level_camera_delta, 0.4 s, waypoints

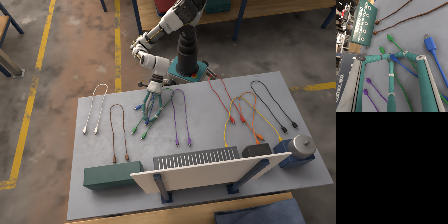R -167 1016 524, -29 59 -76, 21 81 55, 19, tips 0 -13 198, 16 7 199, -16 8 199. Base. Camera 1039, -5 87 49, 100 6 0

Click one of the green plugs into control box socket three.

R500450480507508496508t500493501i502502500m497501500 B500500500
